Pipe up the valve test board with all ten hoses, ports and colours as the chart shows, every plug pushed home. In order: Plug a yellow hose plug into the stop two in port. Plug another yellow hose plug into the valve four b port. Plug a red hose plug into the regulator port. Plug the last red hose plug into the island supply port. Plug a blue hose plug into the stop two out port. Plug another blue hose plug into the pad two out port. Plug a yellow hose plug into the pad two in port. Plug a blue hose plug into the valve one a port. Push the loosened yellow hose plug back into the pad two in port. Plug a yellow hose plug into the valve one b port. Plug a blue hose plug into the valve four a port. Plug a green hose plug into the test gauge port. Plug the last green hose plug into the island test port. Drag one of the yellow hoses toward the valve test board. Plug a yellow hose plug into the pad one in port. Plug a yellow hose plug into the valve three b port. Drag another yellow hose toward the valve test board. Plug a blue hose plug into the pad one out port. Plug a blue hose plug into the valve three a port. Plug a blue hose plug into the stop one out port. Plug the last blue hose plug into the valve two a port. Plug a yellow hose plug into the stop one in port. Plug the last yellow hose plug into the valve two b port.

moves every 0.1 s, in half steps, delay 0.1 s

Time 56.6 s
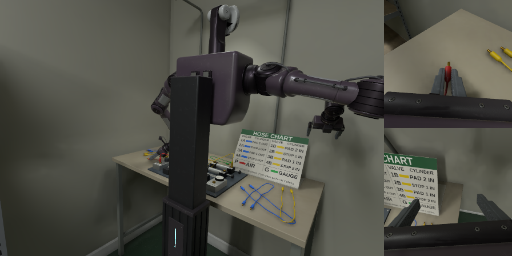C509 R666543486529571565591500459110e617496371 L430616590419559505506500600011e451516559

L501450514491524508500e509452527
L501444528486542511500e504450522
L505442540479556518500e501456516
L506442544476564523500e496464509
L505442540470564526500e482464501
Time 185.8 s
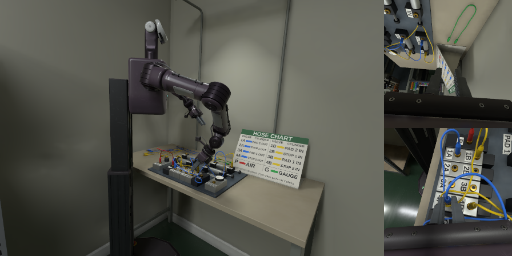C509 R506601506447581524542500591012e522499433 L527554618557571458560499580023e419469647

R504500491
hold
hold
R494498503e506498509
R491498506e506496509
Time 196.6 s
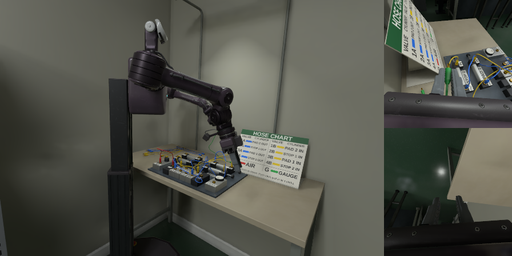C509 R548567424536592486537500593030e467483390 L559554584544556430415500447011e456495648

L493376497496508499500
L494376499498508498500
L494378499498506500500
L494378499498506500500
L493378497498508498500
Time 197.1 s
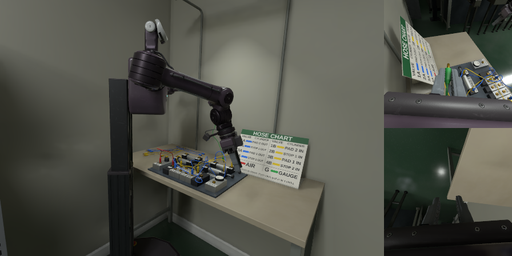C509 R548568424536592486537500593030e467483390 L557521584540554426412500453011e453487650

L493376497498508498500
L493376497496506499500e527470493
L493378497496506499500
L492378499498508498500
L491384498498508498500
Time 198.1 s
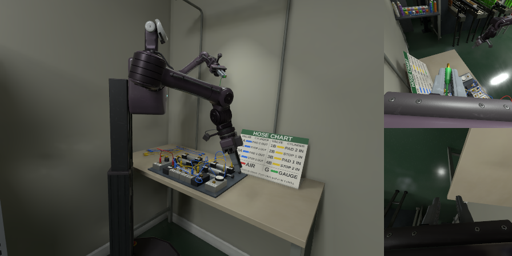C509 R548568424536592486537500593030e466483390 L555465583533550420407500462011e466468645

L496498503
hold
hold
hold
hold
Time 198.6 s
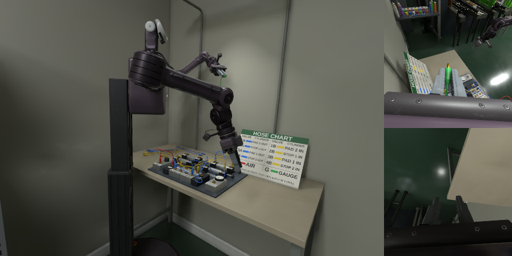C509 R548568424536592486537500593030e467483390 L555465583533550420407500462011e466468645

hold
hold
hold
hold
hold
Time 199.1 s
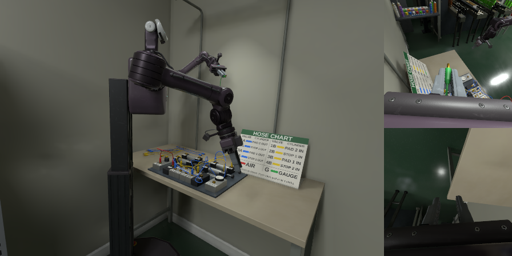C509 R548568424536592486537500593030e466483390 L555465583533550420407500462011e466468645

hold
hold
hold
hold
hold
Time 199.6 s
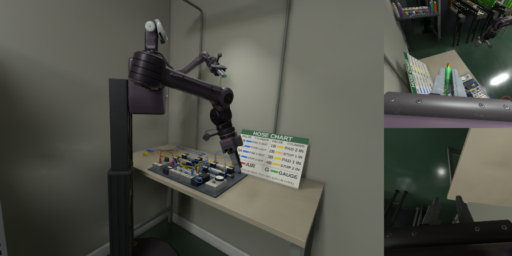C509 R548568424536592486537500593030e466483390 L555465583533550420407500462011e466468645

hold
hold
hold
hold
hold
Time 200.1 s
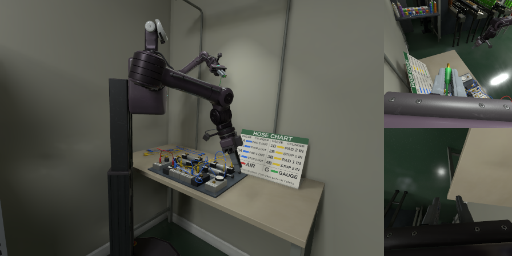C509 R548568424536592486537500593030e467483390 L555465583533550420407500462011e466468645

hold
hold
hold
hold
hold
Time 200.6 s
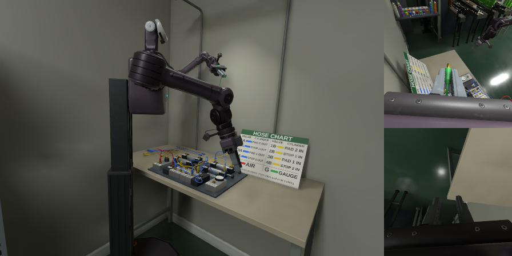C509 R548568424536592486537500593030e467483390 L555465583533550420407500462011e466468645

hold
hold
hold
hold
hold
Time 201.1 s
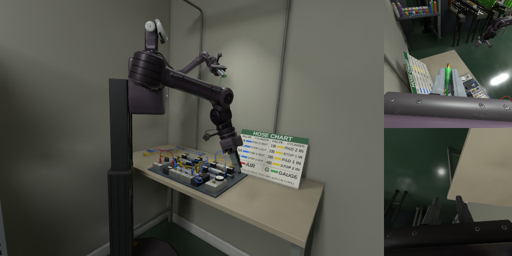C509 R548568424536592486537500593030e467483390 L555465583533550420407500462011e466468645

hold
hold
hold
hold
hold
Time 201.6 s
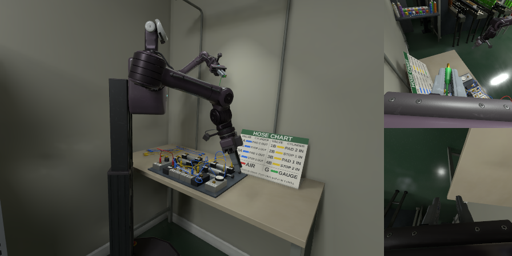C509 R548568424536592486537500593030e467483390 L555465583533550420407500462011e466468645

hold
hold
hold
hold
hold
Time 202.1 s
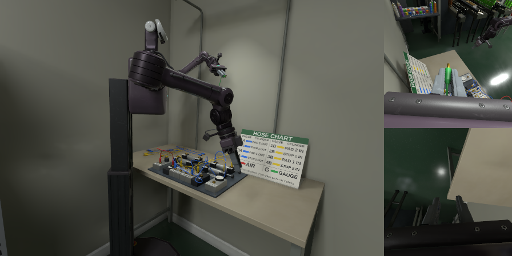C509 R548568424536592486537500593030e467483390 L555465583533550420407500462011e466468645

hold
hold
hold
hold
hold
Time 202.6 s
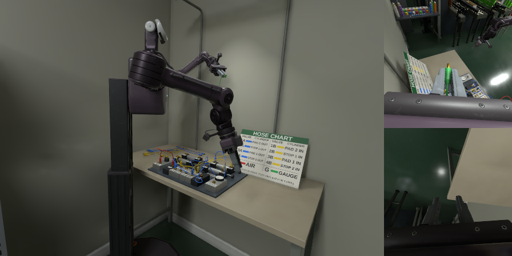C509 R548568424536592486537500593030e467483390 L555465583533550420407500462011e466468645

hold
hold
hold
hold
hold
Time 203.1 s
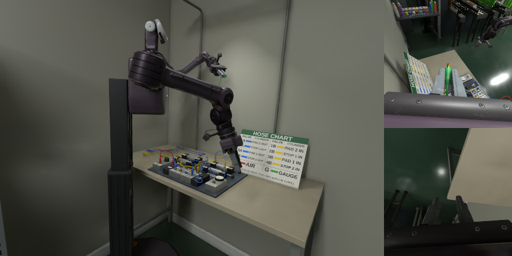C509 R548568424536592486537500593030e467483390 L555465583533550420407500462011e466468645

hold
hold
hold
hold
hold
L501500484
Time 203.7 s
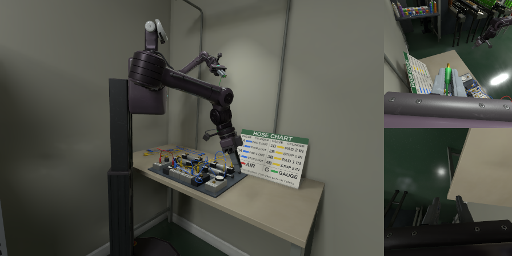C509 R548568424536592486537500593030e467483390 L555465583533550420407500462011e466468645

L507500460500498500500
L516502430500494500500
L524504406500492500500
L525502392500490498500
L524502388498490498500
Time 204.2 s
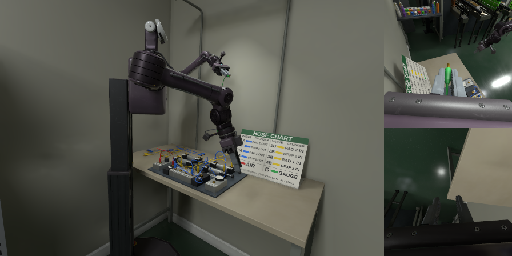C509 R548567424536592486537500593030e467483390 L560466566536551422409500458011e471469644

L525502390498490498500
L525504390500490498500
L525504392500490498500
L525504392498492498500
L527506391498492498500e560484440
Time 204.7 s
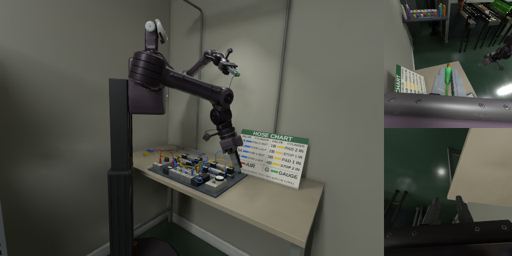C509 R548568424536592486537500593030e466483390 L567467535543550425413500450011e486468634

L529510391500490498500
L529514393500490498500
L530518395498490498500
L532522395498490498500
L532522397500490498500
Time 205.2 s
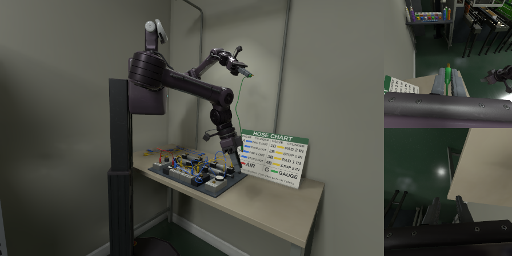C509 R548568424536592486537500593030e466483390 L576471505549548428417500443011e502465616

L530522397500490498500
L530524397498490498500
L529528403498490498500
L525536414500492498500
L516552434
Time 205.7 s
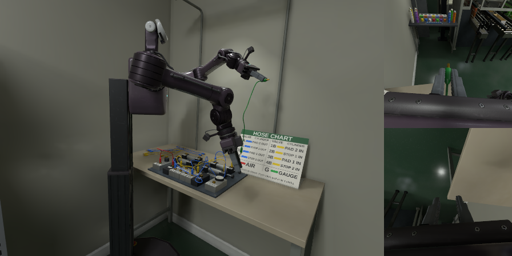C509 R548568424536592486537500593030e466483390 L585479476556548432423500437011e512464591

L512566453500498498500
L508576468
L507580472
L505580471
L502580469
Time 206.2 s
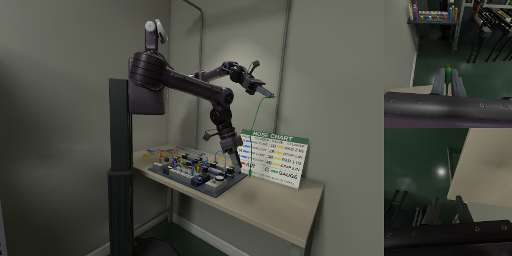C509 R548568424536592486537500593030e467483390 L589497464557547433423500436011e515472579

L502578475
L499574482
L499570492
L498568500
L495566507496498503500
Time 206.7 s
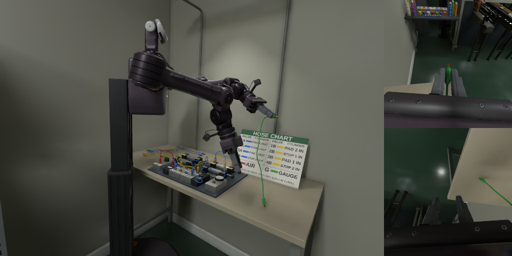C509 R548568424536592486537500593030e467483390 L590520457557547433424500436011e516483573

L489564508494496509500
L476562513489490526500
L465560519481484542500
L457558522477480553500
L452558525475476562500
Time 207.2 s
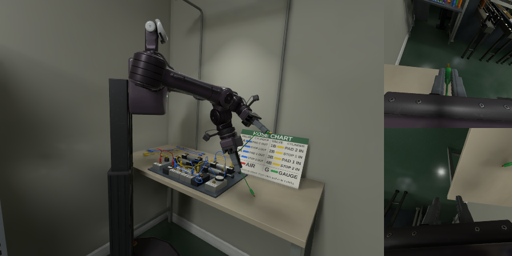C509 R548568424536592486537500593030e467483390 L586536460553551432431480431011e514494575

L450558527477472565500
L450558525479470565500
L449556523481468564500
L445554524483468564500
L442548525487466563500
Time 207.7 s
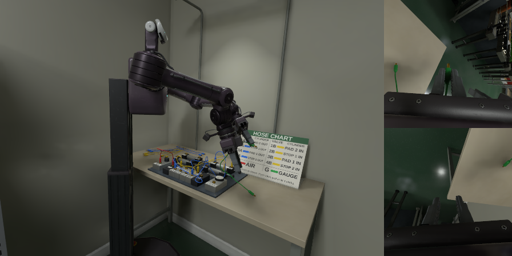C509 R548568424536592486537500593030e467483390 L572554467534565432484432428011e510509579

L440544525489464563500
L435542524491462563500
L435542524493462562500
L436542526497462562500
L436542526499460563500
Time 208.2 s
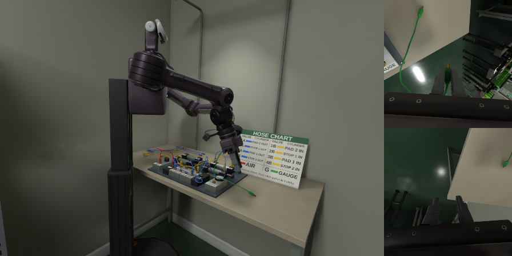C509 R548568424536592486537500593030e467483390 L555567473516574435550437441011e503521581

L436540530501458561500
L437538536505458560500
L442538539509458559500
L446538538508460555500
L457544530508468543500
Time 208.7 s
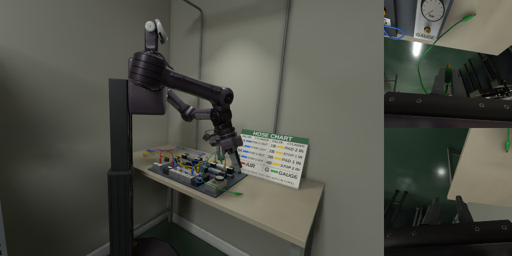C509 R548568424536592486537500593030e467483390 L540577481499580440591476466011e496531582

L469552522507478529500
L482558511504490513500
L492562503501496504500
L496556503
L498544502
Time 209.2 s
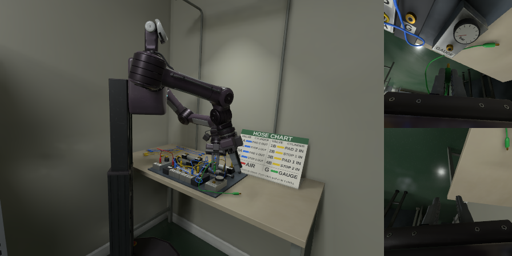C509 R548568424536592486537500593030e467483390 L533594486490581442599501483011e491536581

L498528502
L496516503
L496506503
L498502502
hold
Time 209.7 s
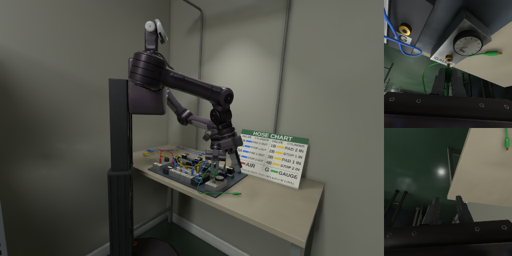C509 R548568424536592486537500593030e467483390 L534600486490581442599500483011e490537581

hold
hold
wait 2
L496500503
L496504501
L498508500
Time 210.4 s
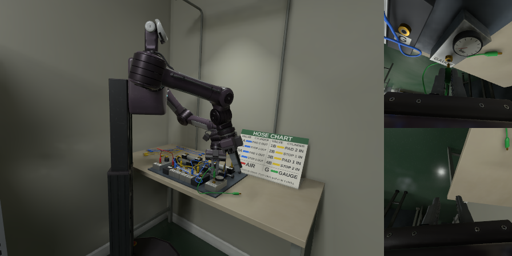C509 R548568424536592486537500593030e467483390 L534600486490581442599500483011e490537580

L498508500
L498508502
L498510502
L498510502
L496510503
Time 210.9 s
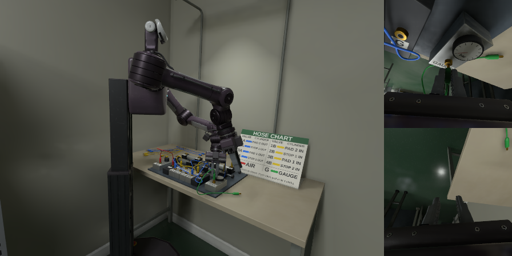C509 R548568424536592486537500593030e467483390 L534603485490581442599500483011e490537580

L496512503
L496516503
L496518503
L496518503
L496522503
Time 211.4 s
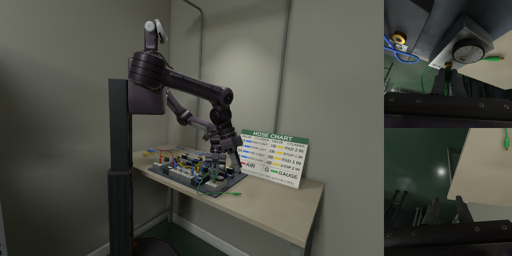C509 R548567424536592486537500593030e467483390 L534605485490580441599500483011e490537579

L496524503
L496526503
L496526503
L496530503
L498500500502500500500
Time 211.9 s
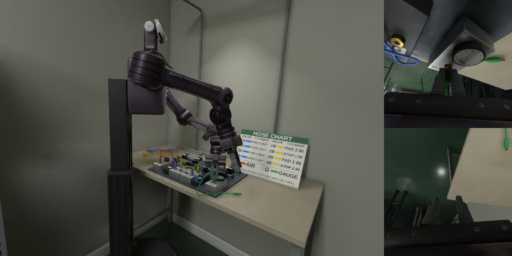C509 R548567425536592486537500593030e467483390 L534606485490580440599500483011e490537579

hold
hold
hold
hold
hold
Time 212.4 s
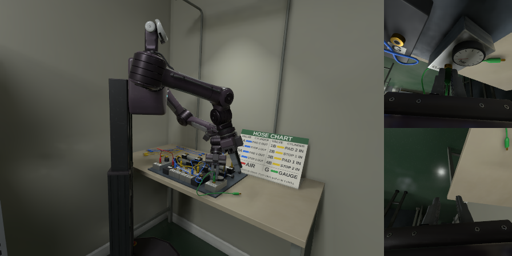C509 R548568424536592486537500593030e467483390 L534606485490580441598500483011e490537579

L498500502502500500513
hold
L496500503
hold
hold
